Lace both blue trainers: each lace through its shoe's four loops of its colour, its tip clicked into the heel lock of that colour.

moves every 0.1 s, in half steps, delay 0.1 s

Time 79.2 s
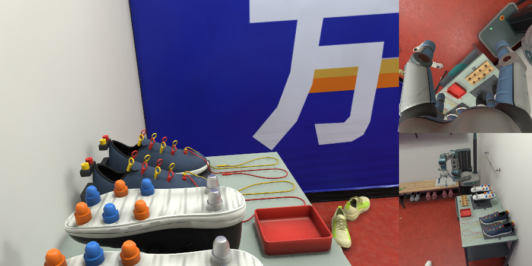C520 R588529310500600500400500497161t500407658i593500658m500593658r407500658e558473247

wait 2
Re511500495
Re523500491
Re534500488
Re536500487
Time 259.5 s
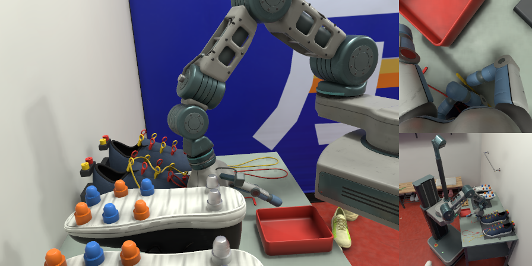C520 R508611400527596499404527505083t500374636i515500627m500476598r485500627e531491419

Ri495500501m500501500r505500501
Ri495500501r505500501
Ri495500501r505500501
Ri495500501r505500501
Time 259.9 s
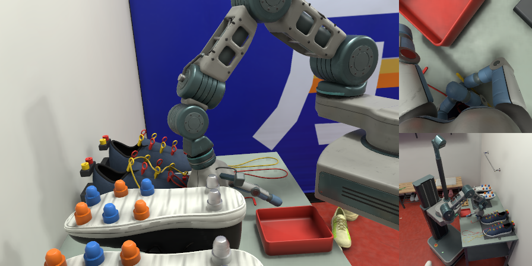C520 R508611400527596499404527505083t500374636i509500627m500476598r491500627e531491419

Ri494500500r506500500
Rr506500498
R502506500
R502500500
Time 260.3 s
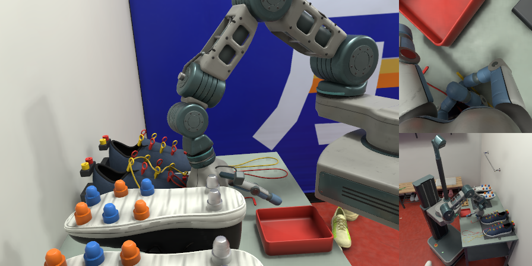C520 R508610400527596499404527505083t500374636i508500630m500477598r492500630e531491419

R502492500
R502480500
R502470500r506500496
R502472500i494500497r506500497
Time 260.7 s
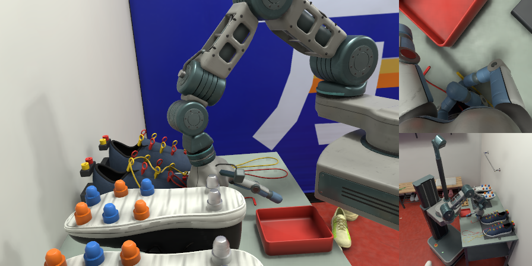C520 R508608400527596499404527505083t500374636i508500632m500477598r492500632e532490419

R500480500
R500490500i494500497r506500497
hold
Ri494500497r507500497
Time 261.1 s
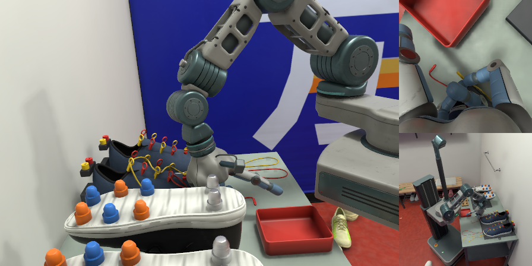C520 R508604400527596499404527505083t500374636i507500634m500477598r492500634e534487420

hold
hold
hold
hold
R500488500
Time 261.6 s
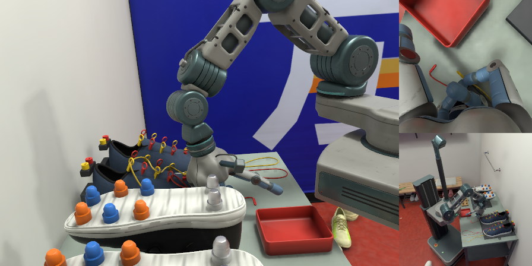C520 R508604400527596499404527505083t500374636i508500635m500477598r493500635e534487420

R498474500500500502500e521488509
R494448501501498508500
R490422501500494512500
R482400500502492516500
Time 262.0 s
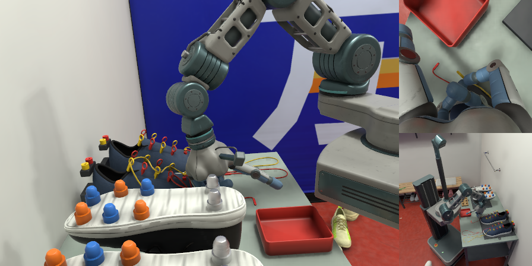C520 R507598401525597499403525504083t500374636i508500635m500477598r493500635e538484421

R476392499501492520500
R462398501501494524500
R441414500500498528500
R417436499502502534500
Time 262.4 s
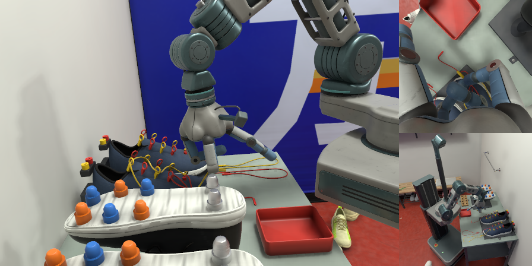C520 R501576401510600500400510499083t500374636i508500635m500477598r493500635e551473425

R399452499501504538500
R387458497501504540500
R383462499502506543500
R385466499502508543500
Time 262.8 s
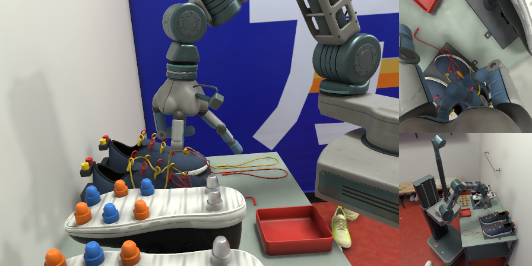C520 R481564400483599500401483501083t500374636i508500635m500477598r493500635e553471425

R387468501502508543500
R391474504502512543500e480522485
R396482507501516540500
R402492509501518538500
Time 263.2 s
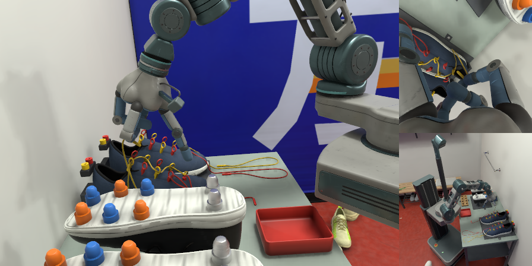C520 R456557400455589503411455507083t500374636i508500635m500477598r493500635e548473421

R406500512501520536500
R414506513503524535500
R425510520505528535500
R444520527507534535500
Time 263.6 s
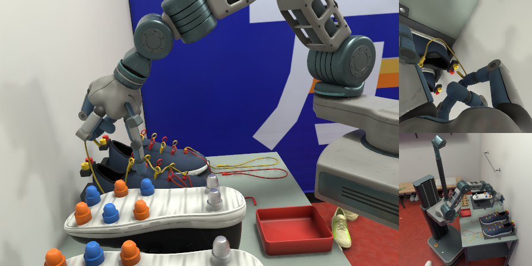C520 R435556403435575512427434519083t500374636i508500635m500477598r493500635e540480416

R464530532510540534500
R479538534512542530500
R489540535513538524500
R494536529510528515500
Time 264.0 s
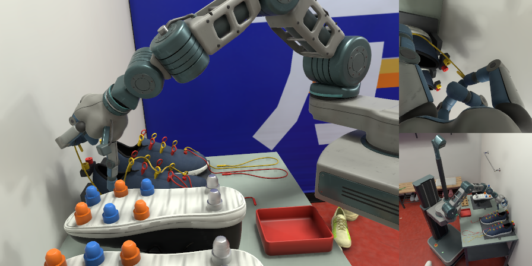C520 R426560410426558535451419531083t500374636i508500635m500477598r493500635e531490406

R495530522507516509500
R496522514503506504500
R497514508
R499506504
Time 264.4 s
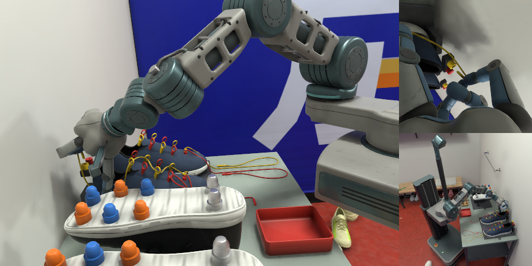C520 R425566415428550548462414532083t500374636i508500635m500477598r493500635e525498400

hold
hold
hold
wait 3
R500504500
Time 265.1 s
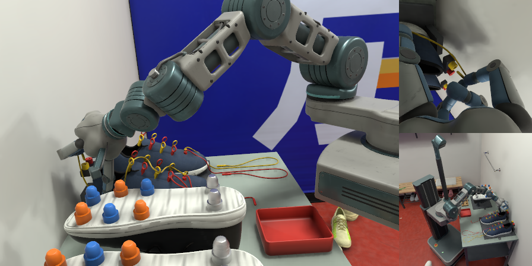C520 R425567415428550548462413532083t500374636i508500635m500477598r493500635e525498400

R500508500
R500508500
R500508500
R500508500
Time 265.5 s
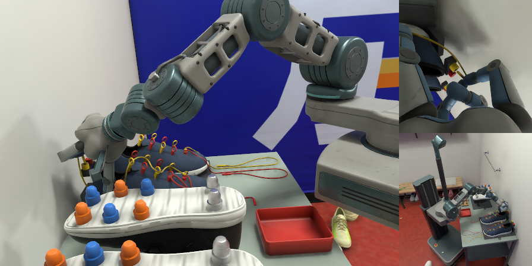C520 R425568415428550548462413532083t500374636i508500635m500477598r493500635e525499400

R500508500
hold
R500504500
hold
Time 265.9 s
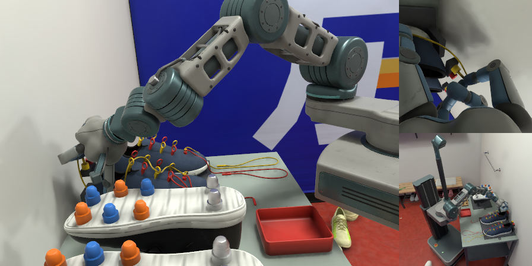C520 R425570415428550548462413532083t500374636i508500635m500477598r493500635e524500400

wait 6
Ri496500497r504500497
R502502498
R504502497
R505502495
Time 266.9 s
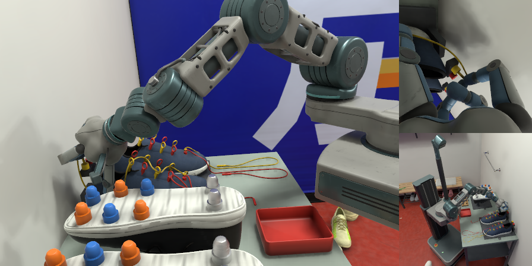C520 R425570415428550548462413532083t500374636i508500635m500477598r493500635e524500400

R504500497
R504500497i498500498r502500499
R504500497
R504500497
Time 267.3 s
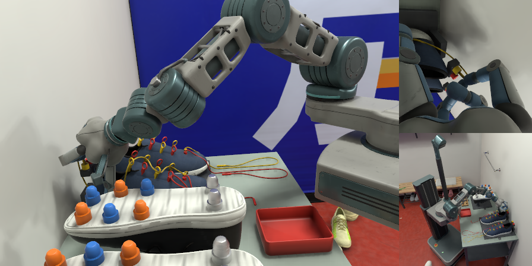C520 R426570414428550548462413532083t500374636i508500635m500477598r493500635e525500399

hold
hold
hold
hold
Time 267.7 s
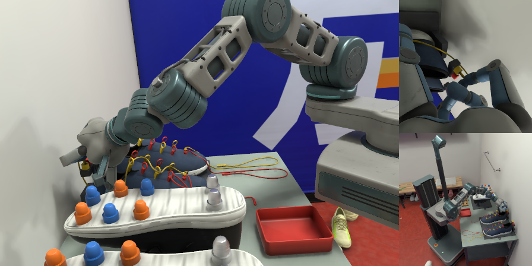C520 R426570414428550548462413532083t500374636i508500635m500477598r493500636e525499399

R500500500
hold
R500502500
hold
R500504500
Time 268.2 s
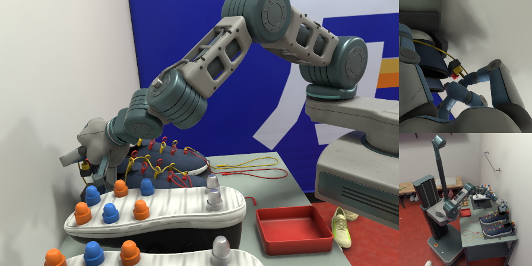C520 R426571414428550548462413532083t500374636i508500636m500477598r493500636e525500399

hold
R500504500
hold
R502502500
